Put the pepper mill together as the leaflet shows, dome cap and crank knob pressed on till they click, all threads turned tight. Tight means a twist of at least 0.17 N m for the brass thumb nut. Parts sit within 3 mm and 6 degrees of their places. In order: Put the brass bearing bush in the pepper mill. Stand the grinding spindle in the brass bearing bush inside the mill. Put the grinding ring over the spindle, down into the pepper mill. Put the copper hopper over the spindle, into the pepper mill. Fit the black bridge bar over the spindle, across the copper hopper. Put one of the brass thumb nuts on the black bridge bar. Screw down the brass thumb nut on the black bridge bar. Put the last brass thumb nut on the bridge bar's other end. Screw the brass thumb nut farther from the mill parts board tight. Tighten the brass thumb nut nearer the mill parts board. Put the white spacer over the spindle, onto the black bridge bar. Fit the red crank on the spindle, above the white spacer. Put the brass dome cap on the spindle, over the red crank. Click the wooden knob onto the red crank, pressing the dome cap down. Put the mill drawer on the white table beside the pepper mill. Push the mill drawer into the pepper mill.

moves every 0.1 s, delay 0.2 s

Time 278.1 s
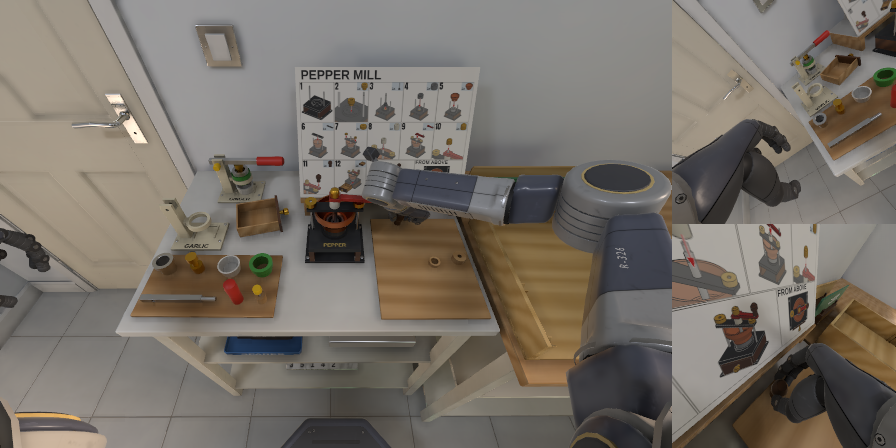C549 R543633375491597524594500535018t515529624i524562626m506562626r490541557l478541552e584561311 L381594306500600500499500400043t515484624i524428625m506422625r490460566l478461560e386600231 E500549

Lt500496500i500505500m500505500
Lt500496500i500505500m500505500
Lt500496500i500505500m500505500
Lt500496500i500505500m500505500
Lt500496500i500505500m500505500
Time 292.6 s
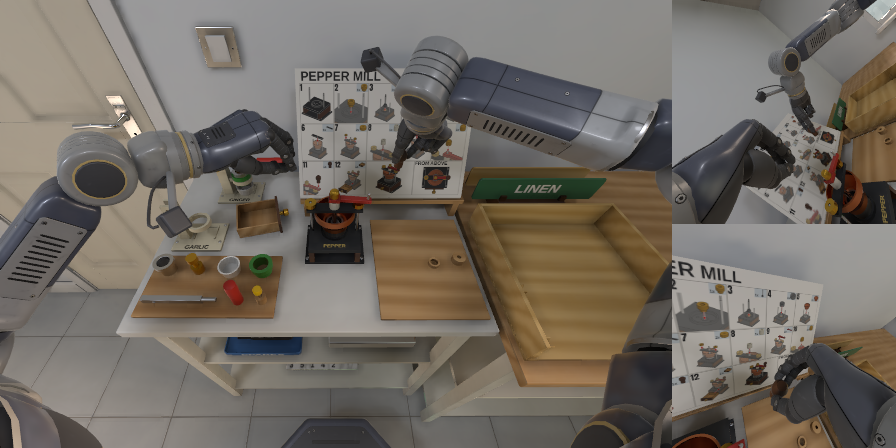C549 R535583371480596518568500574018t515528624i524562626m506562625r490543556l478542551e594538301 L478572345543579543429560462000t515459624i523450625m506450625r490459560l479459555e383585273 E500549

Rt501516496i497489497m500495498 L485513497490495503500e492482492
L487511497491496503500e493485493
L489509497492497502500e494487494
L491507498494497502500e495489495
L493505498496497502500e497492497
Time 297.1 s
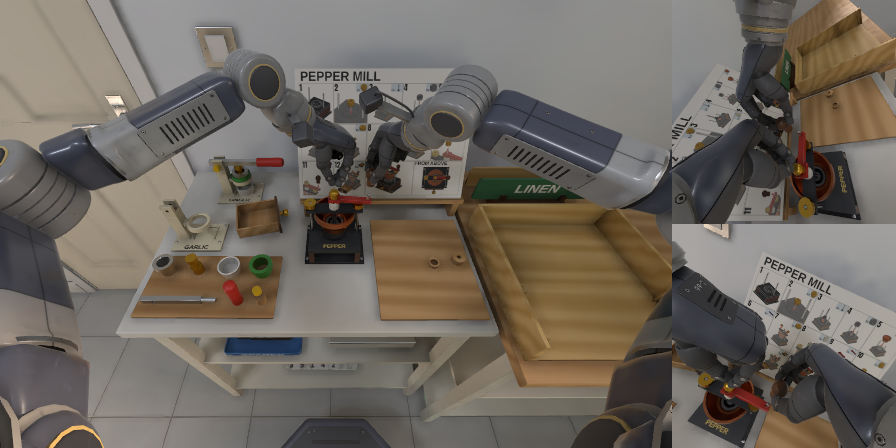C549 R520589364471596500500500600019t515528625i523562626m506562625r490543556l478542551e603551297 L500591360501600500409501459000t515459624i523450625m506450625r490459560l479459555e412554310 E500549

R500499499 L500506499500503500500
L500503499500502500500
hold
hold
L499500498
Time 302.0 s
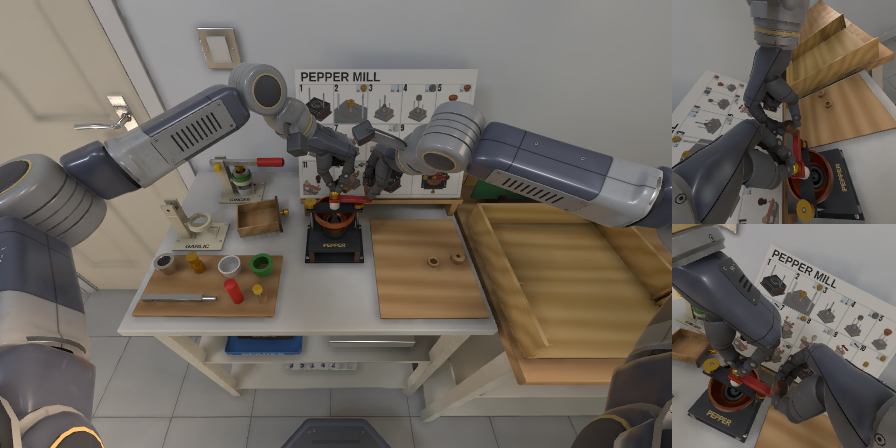C548 R519595361474596505500495600018t515529624i524562626m507562625r490543556l478542551e604553298 L501594362501600501406502466000t515460624i524452625m506451624r490459561l479459555e413558312 E500549

Rt502515496i498488496
Rt501512497i499491497m500497499 Ll500501501
Rt500504499i499497499m500499499 Lr500500501
Rt500499500i500501500m500501500
Rt500498500i500502500m500502500 Lr500500501
Rt500497500i500503500m500503500 Ll501500501
Rt500496500i500504500m500504500
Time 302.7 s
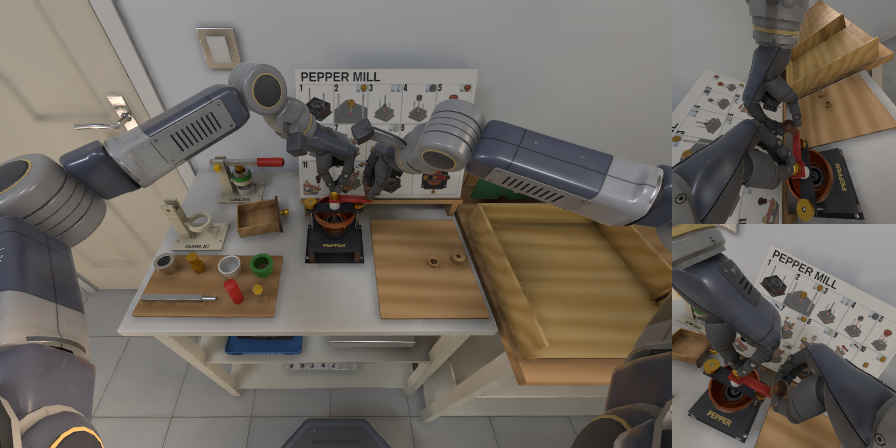C548 R519595361474596505500495600022t515527625i524563626m507563626r490543556l478542551e604553298 L501594362501600501406502466000t515460624i524452625m506451624r490459562l478460556e413558312 E500549

Rt500494500i500509500m500509500r500498504l500499501
Rt500496500m500507500r500499504l501498505
Rt501498500i500504500r500498507l500499504
Rl500499502
R501499501r500501503l500500502 L499518498
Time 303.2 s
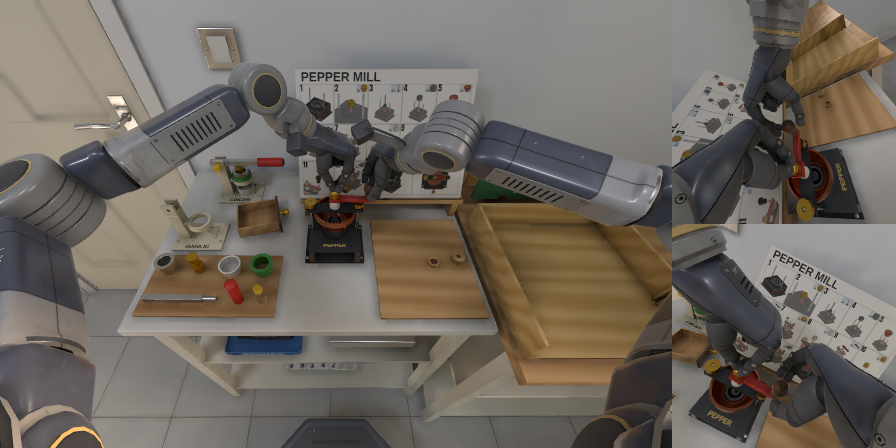C548 R519595361474596505500495600037t514521625i524573626m507572626r490542560l479540554e604553298 L501594362501600501406502466000t515460624i524452625m506451624r490459562l479460557e413558312 E500549

R500491501t500501500r500500502 L499510498
R501484501m500499500r500500502 L499500498
R505483499502500498500l500500502 L499494498499499500500
R511484496504501497500e507489492 L498489498500497500500i499503499m500502499
R523486492506501496500r500499501e517491482 L496488498501494500500t501492497i499502499m500503498
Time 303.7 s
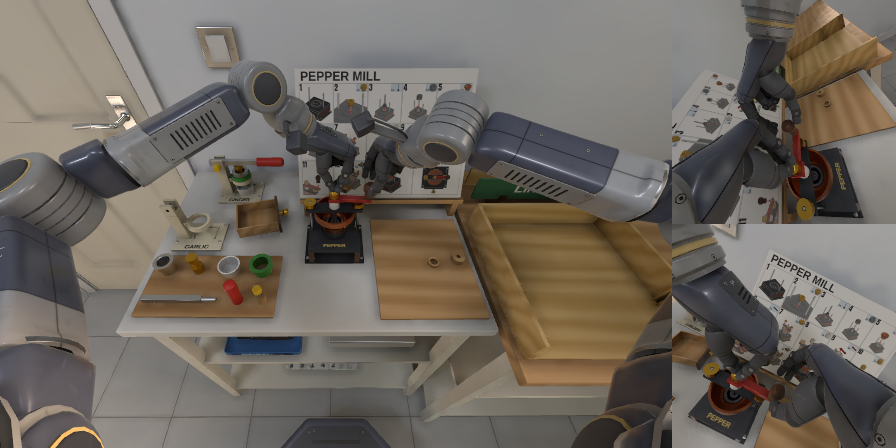C549 R519590360474596505500495600036t515521624i524572626m507572626r490541565l478540557e604550296 L500594361500600500406500466000t515459624i524452625m506451625r490459562l479460557e413557310 E500549

R536490490508501496500l501500501e523496473 L493492500500489500500t501491497
R545493490508501496500e528502465 L489496503500485500500t501490496i498504498m499504498l500500499
R549495491508501496500e528504460 L485499507500484500500t501489496r500500499e489490492
R549497491508501495500l500499501e526506457 L481500508500483500500t501488496i498505498m499505498
R548498491507501495500e522507456 L479502508500482500500t502488495i498506497m500506497
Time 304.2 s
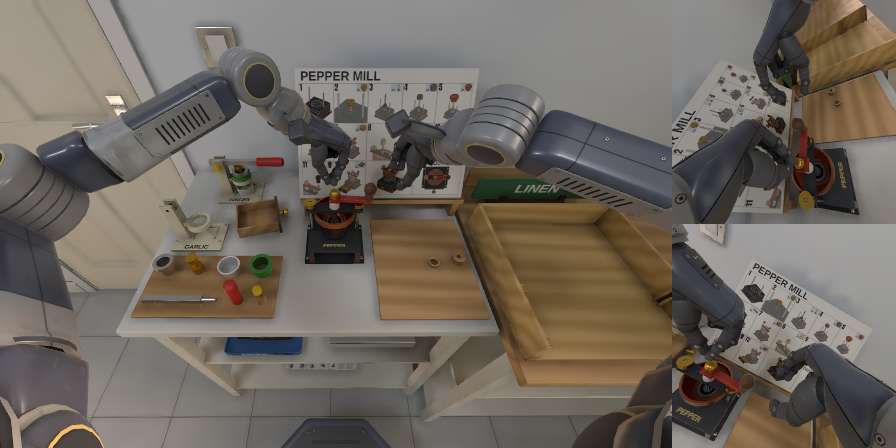C549 R537584357482597518501482598036t515522624i524572626m507572626r490540566l479540559e617548280 L496590362500600500414500449000t515458624i523451625m506451625r490459562l479460556e408552308 E500549

R549498491507501496500e519509453 L477503508501482500500t501496499i500502499m500502499r500500497l501499498
R549499490508501496500e516513451 L476503508500483500500t500499499i500501499m500500499
R549500490508502495500e512516453 L476503509500483500500i500501500r500499498l500499498
R548502491508502495500e508517454 L476505509500483500500r500499500l499500500
R546505492508501496500e503515457 L476506510500482500500r500500501l500500501
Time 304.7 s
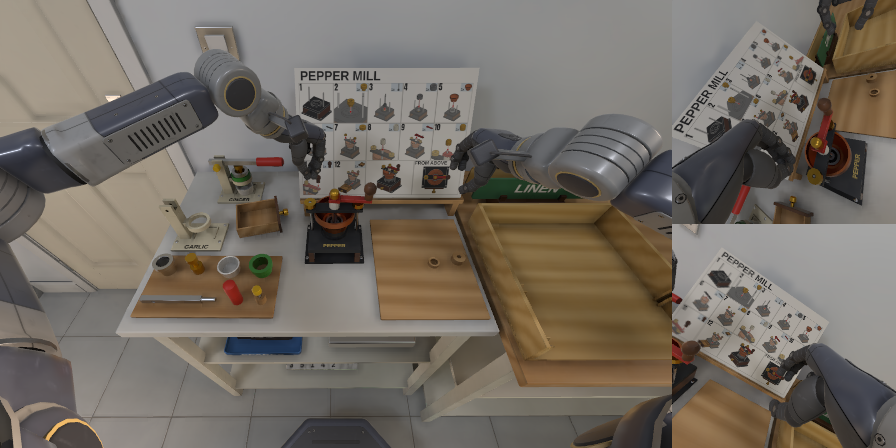C549 R565583353490594533501467594036t515522624i524572626m507572626r490540566l479539560e626554253 L484591367501600500436500423000t515459624i524450625m506450625r490459559l479460554e402548303 E500549

R541507492507501496500 L475507510500482500500
R529507494506501496500 L475506509501483500500
R516508496505501497500 L476507509501483500500
R506505498503501498500 L476507509500482500500t500497499i499502499m500502500
L476508509500482500500e499496498
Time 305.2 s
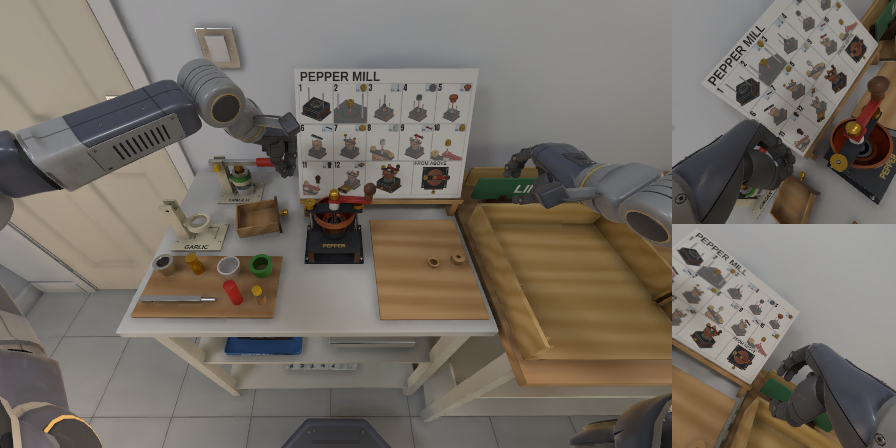C548 R586587350498589545500455589036t515522624i524572626m507572626r490540566l479539560e626563235 L471594373501600500465501406000t515459624i524450625m506450624r490459560l478459555e398546300 E500549

L477508509500483501500e500496499
L478508508500483501500e502497501
L480509507500483500500e503498502
L482509507500483500500
L486509505500484500500
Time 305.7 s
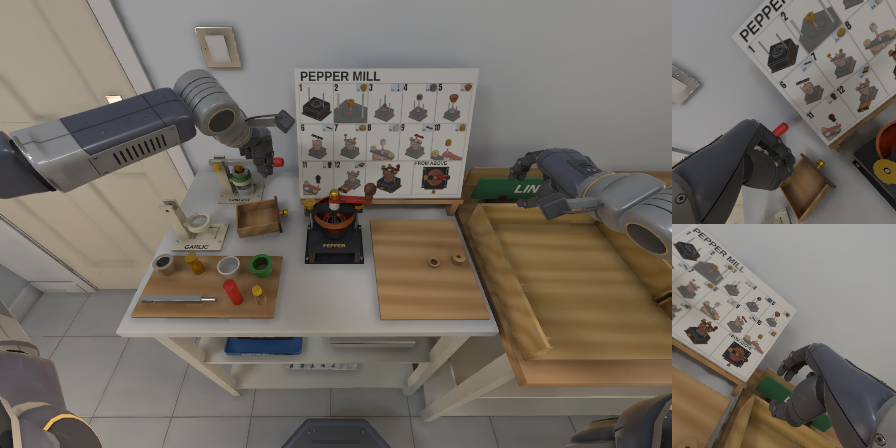C549 R587587350500589546500454589036t515522624i524572626m507572626r490540566l479539560e627564234 L459599379500600500498500400000t515459624i523450625m506450625r490459560l478459555e399544299 E500549

L490509503500486500500
L494508501500491500500
L498507499500495501500
hold
hold
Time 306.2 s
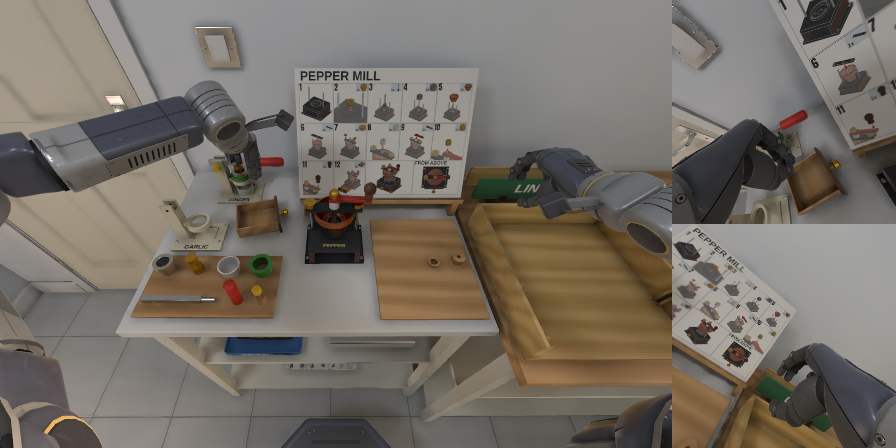C549 R587587350500589546500454589036t515522624i524572626m507572626r490540566l479539560e627564234 L453604381501600500522500402000t515459624i523450625m506450625r490459560l478459555e401545301 E500549

L499499499
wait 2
Lt500505502i502489503m500496501r500500501
Lt499528504i506462503m501475504r500502512l501502506
Lt501556496i501438492m501442498r497483543l501499529
Lt498562486i499437481m498432485r496438551l496469548
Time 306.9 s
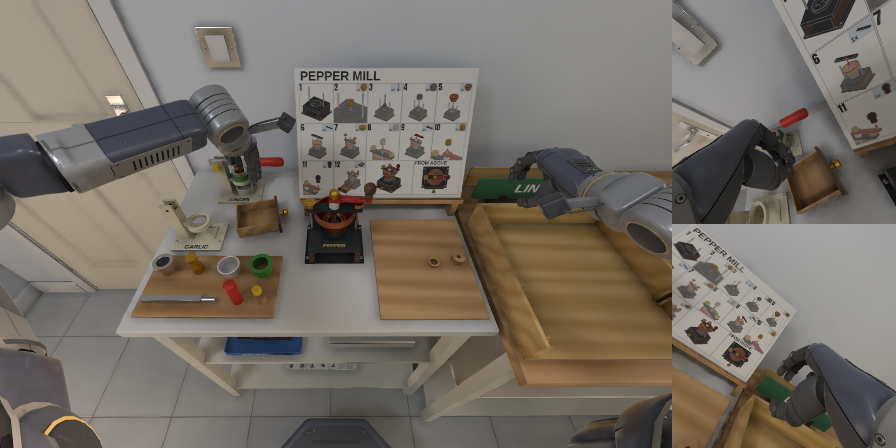C549 R587587350500589546500454589036t515522624i524572626m507572626r490540566l479539560e627564234 L453604381500600500523500403002t515462625i525443627m507448626r490459561l479460555e401545301 E500549

Lt500546481i495460480m496448479r497412527l488427532
Lt500525485i495483488l491419497
Li497494494m499491493r501469490l494450480
Lt500504496r501490494l500482484
L499500499t500498502i499503503m500504504r501503503l503506506
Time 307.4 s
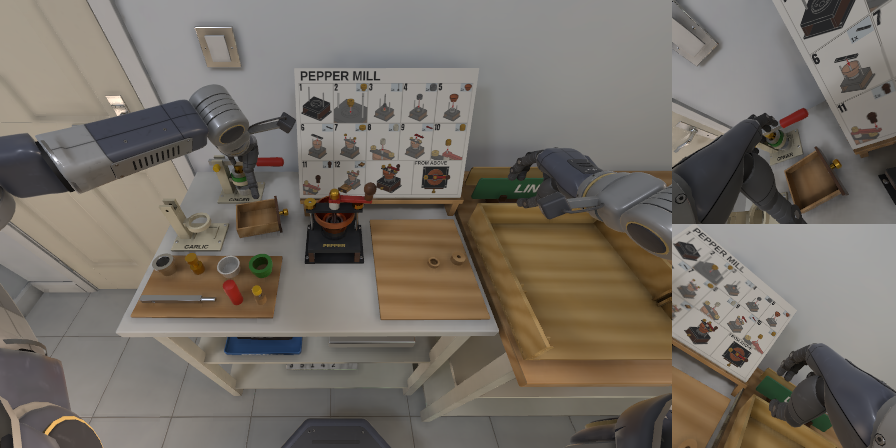C549 R587587350500589546500454589036t515522624i524572626m507572626r490540566l479539560e627564234 L453604381500600500523500403096t515534609i522373609m504371609r487375608l469384594e401545301 E500549

L499502499t500489509i499511510m500512510r500511509l504509509
L499504499t500489509m500512510r500512509l503511510
L500505499t500490507i500512509m500512509r500511508l501505504
L500506499t500494503i500506504m500506503r500504503l500503502
L500510499t500496502i500505503m500504502r500503502
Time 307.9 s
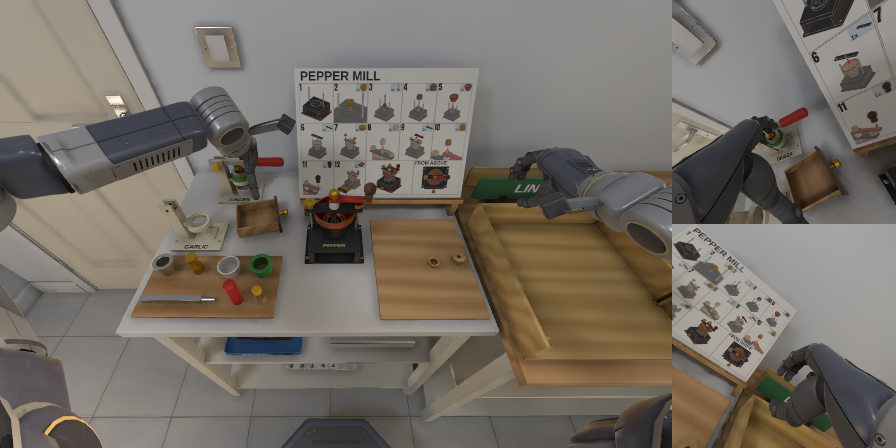C549 R587587350500589546500454589036t515522624i524572626m507572626r490540566l479539560e627564234 L453606381500600500523500403096t515525616i521381616m504381618r487382615l472388597e401546302 E500549

L500514499e501505502
L499520499t500498501i500507503m500504502e501507502
L500527499t500505497i500501500m500501500e501514503
L500535499t500498500i500501500m500501500e502519504
L500539499t500498501i500497499m500499500e504521505
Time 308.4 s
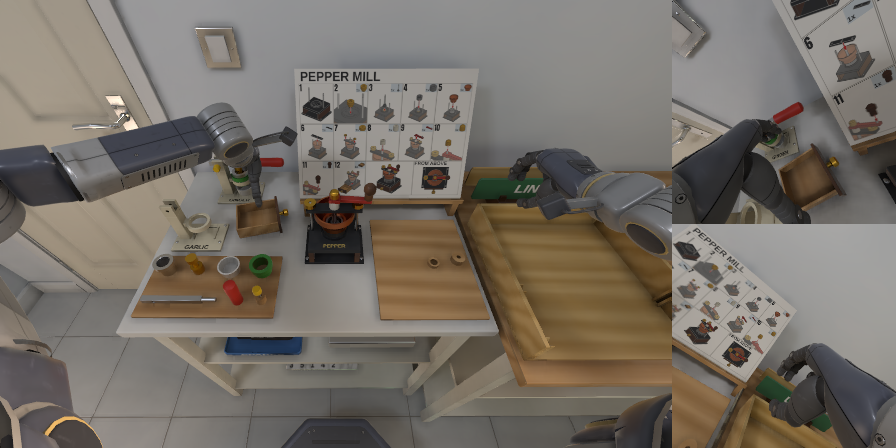C549 R587587350500589546500454589036t515522624i524572626m507572626r490540566l479539560e626564234 L453614381500600500523500403096t515519619i521390622m504388622r488386618l472390598e401551303 E500549

L500539499t502497501m500499500e503522504
L500535499t500500501e504519503
L499527499
L499519499t499500500
L500510499
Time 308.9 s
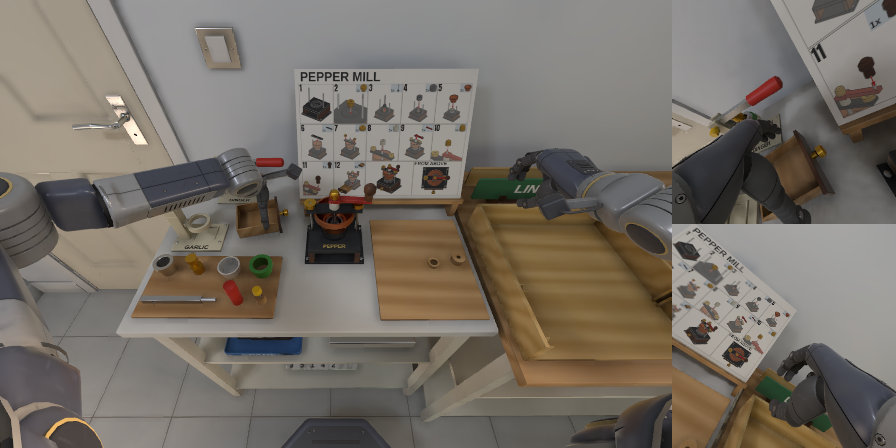C549 R587588350500589546500454589036t515522624i524572626m507572626r490540566l479539560e626565234 L453635381500600500523500403096t515519620i521388621m504387622r488386618l472390598e403562304 E500549

hold
hold
hold
Lt500492504i500509504m500508503r500508504l500508505
Lt500489505i500513505m500512504r500512504l500510507
Lt500489504i500512504m500511503r500511503l500510506
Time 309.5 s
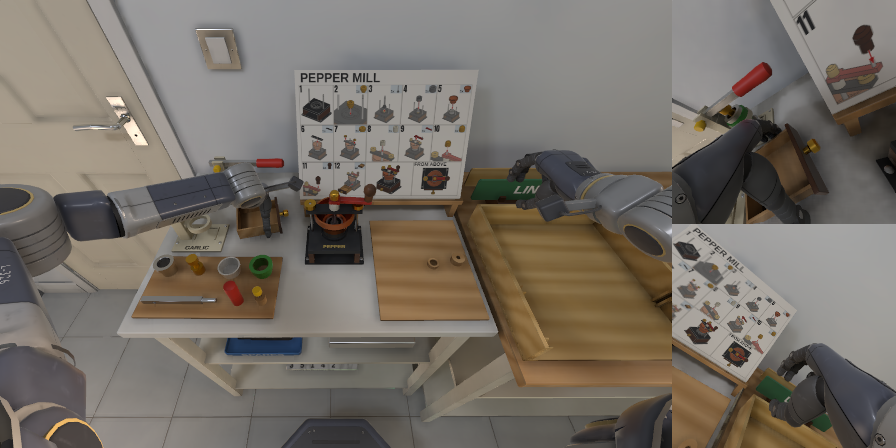C549 R587588350500589546500454589036t515522624i524572626m507572626r490540566l479539560e626565234 L453639381500600500523500403096t515518620i521388621m504388622r488387618l472390598e403564305 E500549

Lt500490502i500504501m500509501r500511501
Lt500501500i500503501m499500500l501504502
Lt500492502i500509502m500501500
Lt500479504i500515503m500504501r500502500
Lt501465505i500517503m500508501r500502500
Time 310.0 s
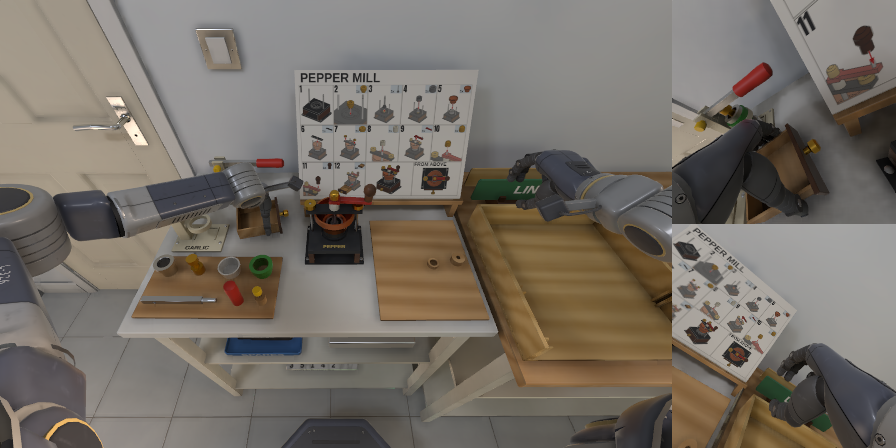C549 R587588350500589546500454589036t515522624i524572626m507572626r490540566l479539560e626564234 L453639382500600500523500403096t515512623i521398625m504400625r488402622l472402605e403563305 E500549

L499496499t501473504i500512502m500505500l500499500
L499488499t500479503i500513502r500504501
L499480499t499480503i500514503m500506500l500502501
L500477499t499479503i500515503l500503501e497487499
L500476498t499477503e499485499
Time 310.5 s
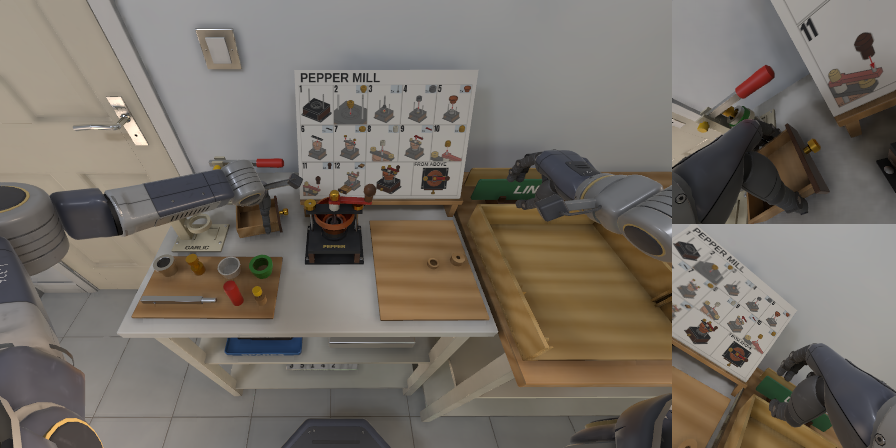C549 R587588350500589546500454589036t515522624i524572626m507572626r490540566l479539560e627564234 L453635381500600500523500403091t516507624i521400625m504401626r488402622l472402606e402561304 E500549

L499474498500502500500t499475503i500516502l500501500e498486498
L501470496500506499500t499473503m500506500e494484494
L504462491500511499500
L508459483500515500500t500472503l500501501
L511462476500517500500
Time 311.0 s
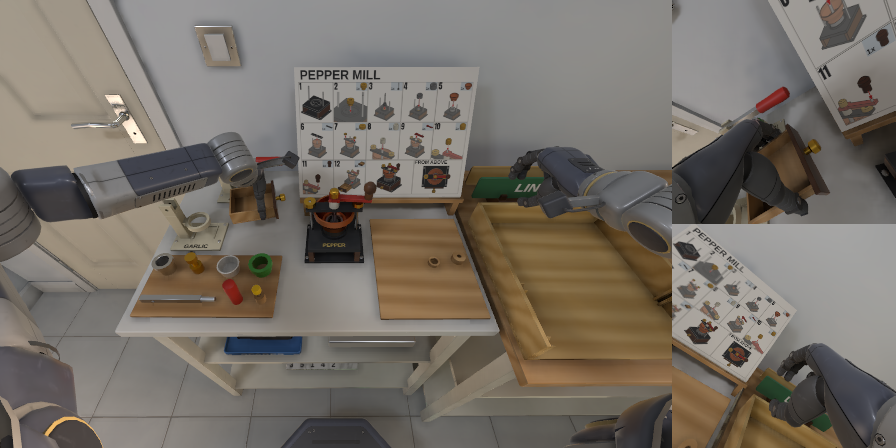C549 R587587350500589546500454589036t515522624i524572626m507572626r490540566l479539560e627563234 L454619380501600500517500401091t515507624i521401625m504402626r487402622l472403606e399550301 E500549

L514468473500518500500i500516502m500507500l500497498e489483486
L516473472500519500500l500502501
L517478471500519500500l500504502
L517482470499518500500e490506491
L518485470499518500500e492511494
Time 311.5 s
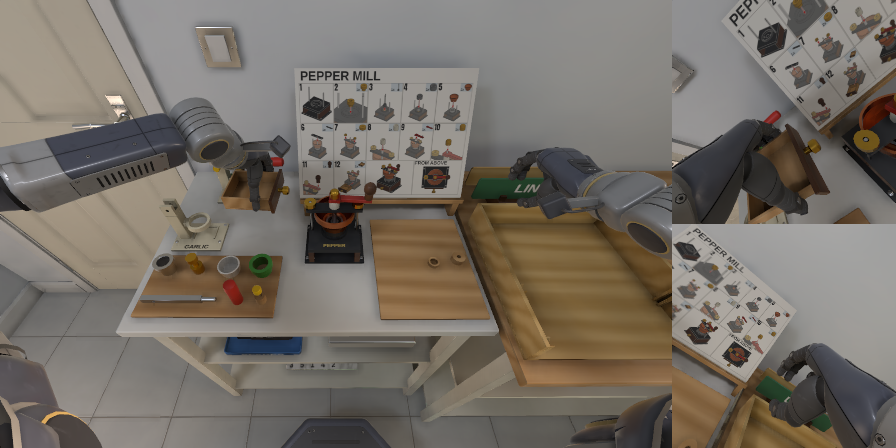C548 R587587350500589546500454589036t515522624i524572626m507572626r490540566l479539560e627564234 L461602367500600500483500401090t515507624i521401625m504402626r487402622l472403606e392543293 E500549

L519488470500518500500t499473502l500502501
L519490471500518500500
L520492472499519500500
L520495473499519500500
L520497474500518499500
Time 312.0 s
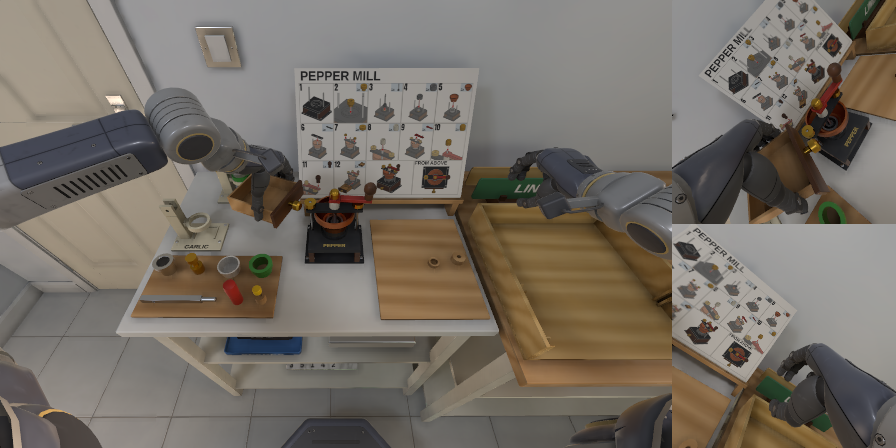C549 R587587350500589546500454589036t515522624i524572626m507572626r490540566l479539560e627564234 L472595351500600500450500413089t516506624i521402625m504402626r487402622l472404606e389547290 E500549

L519500475500518499500e502506503
L519502476500518500500
L519504477500518500500
L519506478500519500500t498474503r501504500
L519509480500519500500
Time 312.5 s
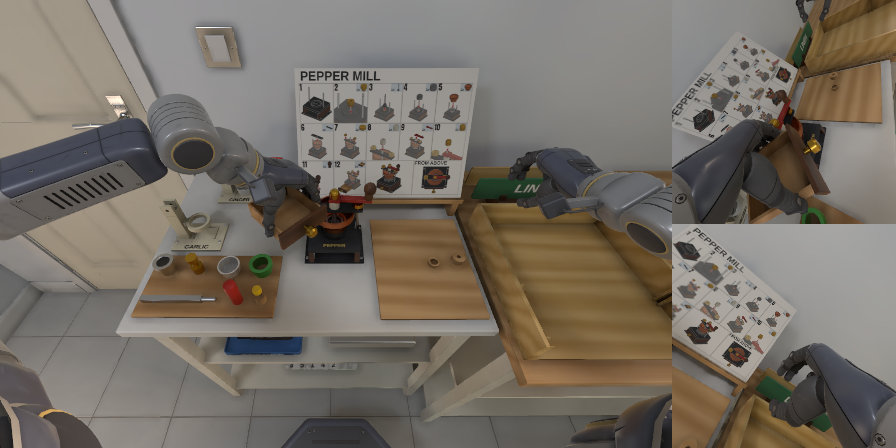C548 R587587350500589546500454589036t515522624i524572626m507572626r490540566l479539560e627564234 L483595338500600500423500436089t516506624i521402625m504402626r487402622l472404606e390551292 E500549

L519512482499518500500e508513511
L517516484499518500500e510512511
L516520485500518500500
L515525487500518500500
L514530490500518500500
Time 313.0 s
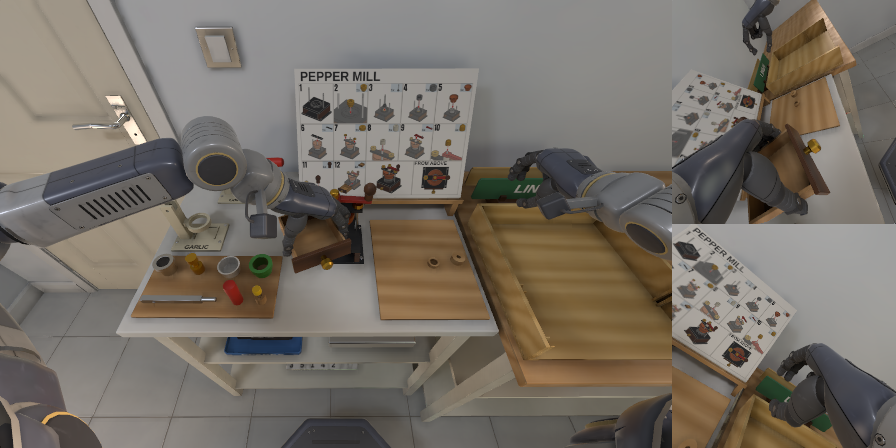C549 R587587350500589546500454589036t515522624i524572626m507572626r490540566l479539560e626564234 L493602328499600500405499467090t515507624i521402625m504402626r488402622l472404606e395559298 E500549

L511536492500517499500
L506540495501515499500e509526503
L502540497501511500500e506523500
L501537498e503520498
L500531499e502516497
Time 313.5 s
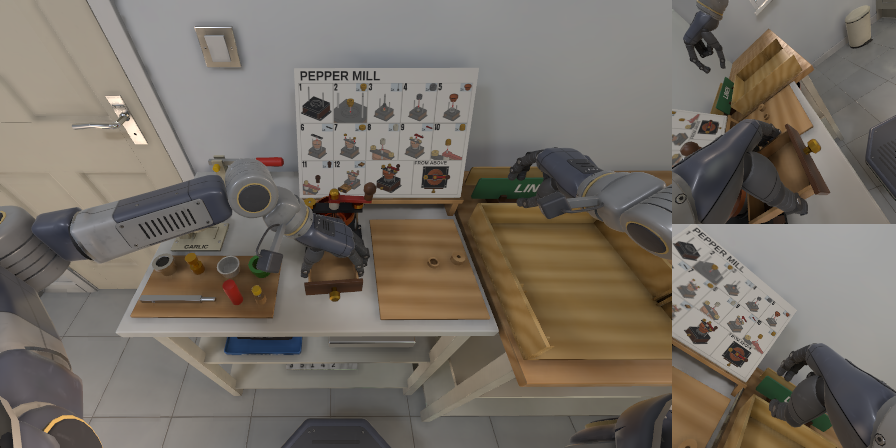C549 R587587350500589546500454589036t515522624i524572626m507572626r490540566l479539560e626564234 L499621324499600500400499498090t515507624i521402625m504402626r488402622l472404606e400573301 E500549

L499523499e501512497
L498515499
L499506499
hold
hold
